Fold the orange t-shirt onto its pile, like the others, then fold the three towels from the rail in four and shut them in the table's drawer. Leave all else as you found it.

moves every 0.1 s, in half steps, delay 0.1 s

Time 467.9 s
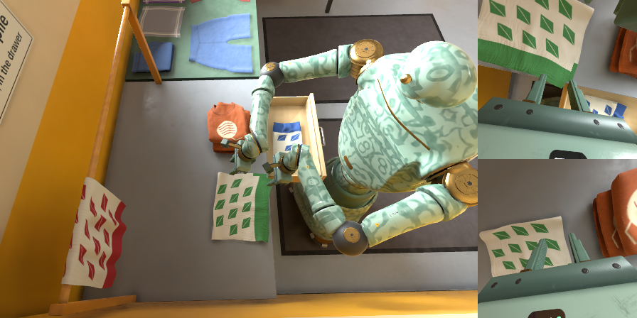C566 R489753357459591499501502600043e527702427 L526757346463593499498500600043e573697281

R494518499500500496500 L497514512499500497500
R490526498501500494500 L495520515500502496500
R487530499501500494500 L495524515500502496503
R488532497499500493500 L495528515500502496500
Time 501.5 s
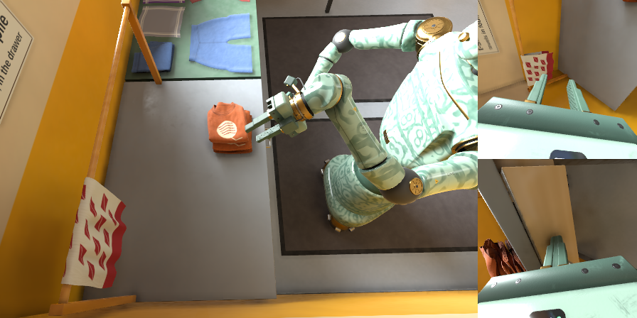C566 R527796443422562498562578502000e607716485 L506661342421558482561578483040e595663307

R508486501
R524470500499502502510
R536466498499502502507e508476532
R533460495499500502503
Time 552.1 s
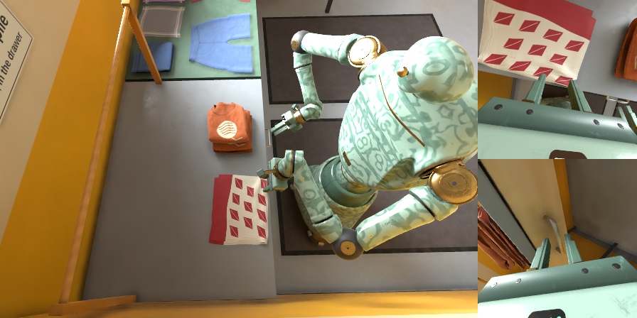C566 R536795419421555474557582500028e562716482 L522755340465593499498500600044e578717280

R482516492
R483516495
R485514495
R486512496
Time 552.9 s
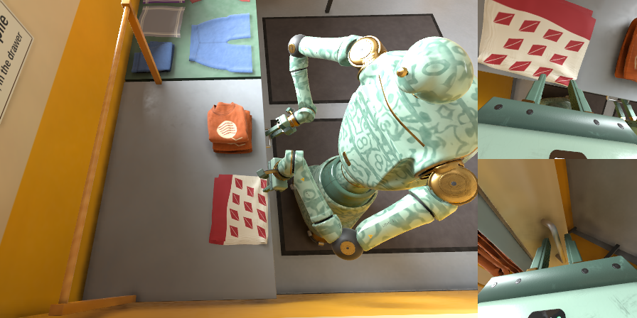C566 R532799418421555474557582501021e560717479 L522755340465593499498500600044e578717280

R500502500500500500500
hold
hold
R502502501500500500484
hold
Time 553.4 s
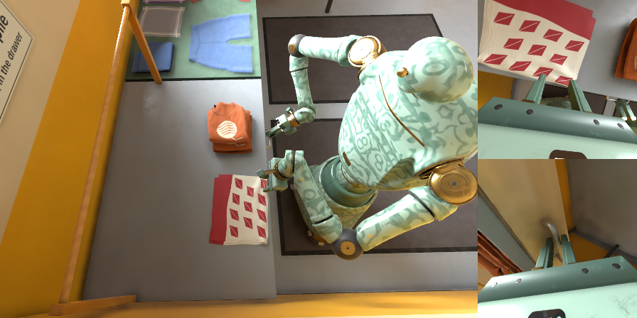C566 R532799418421556474558582501009e560717479 L522755340465594499498500600044e578717279

hold
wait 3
R504500500
R513500499
R522500499
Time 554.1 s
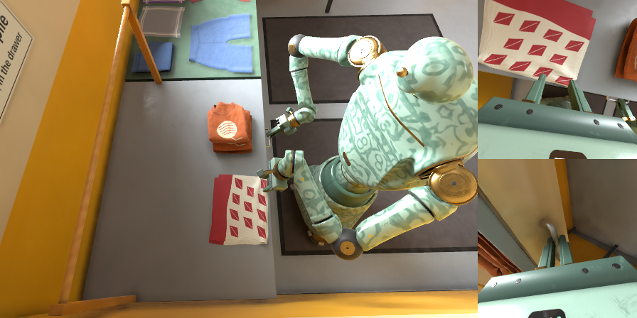C566 R532799418421555474557582502010e560717479 L522755340465594499498500600044e578717279

R533500499
R539500500
R541500501
R541500501
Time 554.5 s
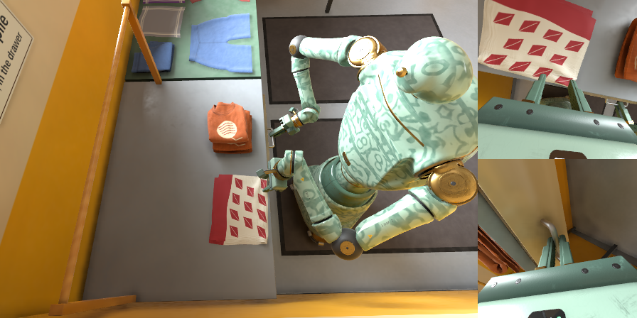C566 R537799418421555474557582502010e562719480 L522755340465594499498500600044e578717279

R544502500
R548502499
R550502500499500497500
R553502499
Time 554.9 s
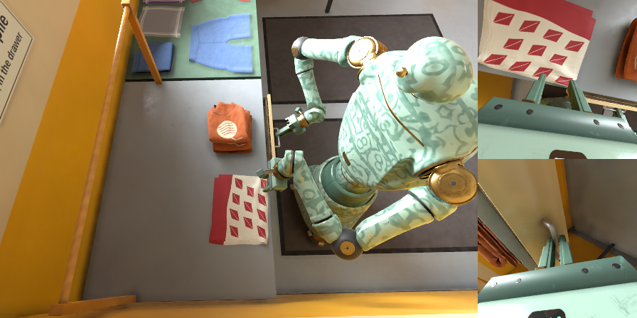C566 R545799418420555475556583502010e565722480 L522755340465594499498500600044e578717279

R553502499
R555502498
R557502499
R560502498
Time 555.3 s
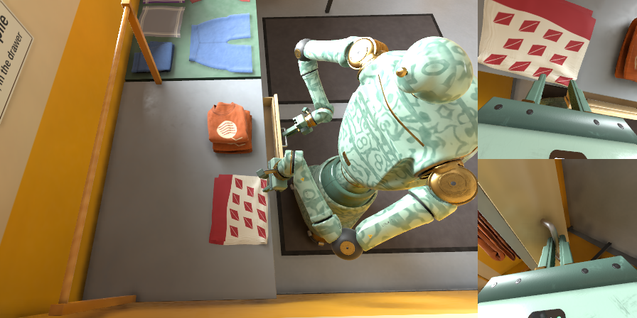C566 R554799418420555475556583502010e569725481 L522755340465594499498500600044e578717280

R560502498
R558502497
R558502497
R558502497
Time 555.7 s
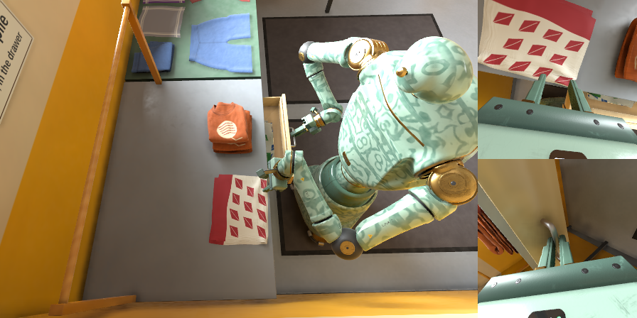C566 R564799419420555475556583502010e574728481 L522755340465594499498500600044e578717280

R560502498
R558502497
R558502497
R558504497
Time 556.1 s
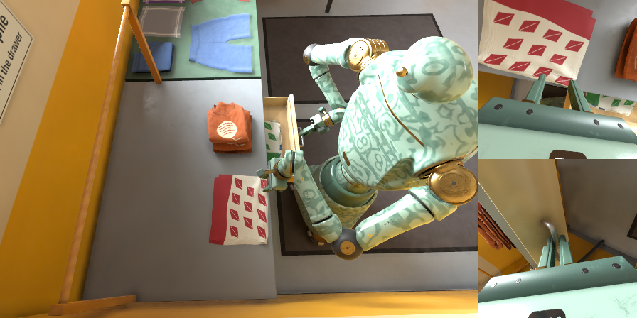C566 R574799419420555475556583502010e580732481 L522755340465594499498500600044e578717280

R556504496
R554504495499500497500
R554504495
R553504495497498497500
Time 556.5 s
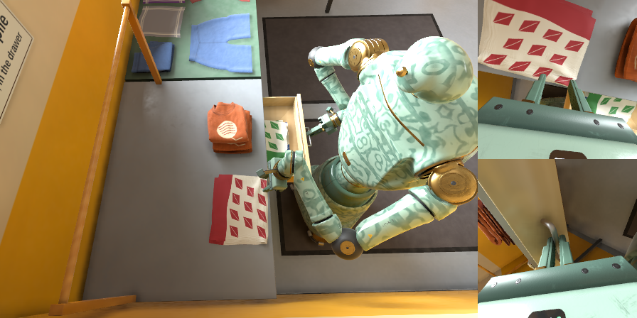C566 R583799419420554476556583502010e586735481 L522755340465594499498500600044e578717280

R550504496
R547504497
R545502496
R544502495498498495500
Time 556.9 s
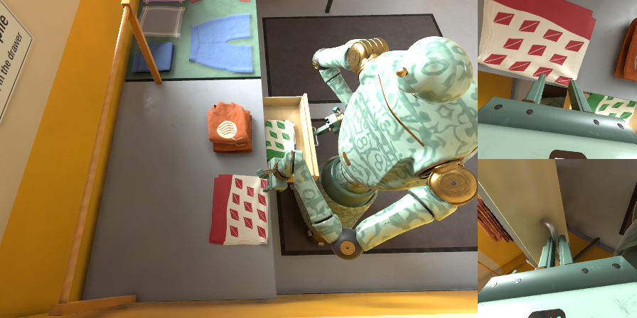C566 R591799419420555475556583502010e592737480 L522755340465594499498500600044e578717279

R539502495
R537502495
R535502496
R530502496
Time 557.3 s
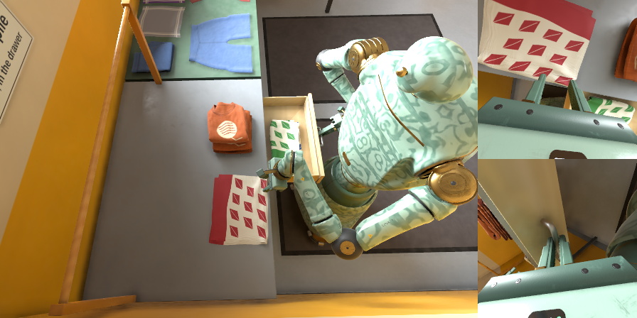C566 R596798420420555475556583502010e595738480 L522755340465594499498500600044e578717280

hold
hold
hold
R500502500500500500500
hold
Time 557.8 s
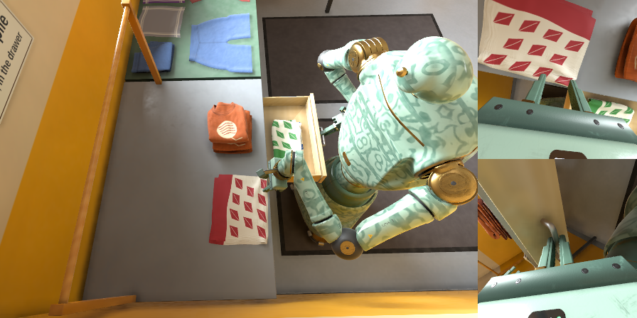C566 R597798420420555475557582502010e596738480 L522755340465594499498500600044e578717279

hold
R503502499
R503502499500500500510
hold
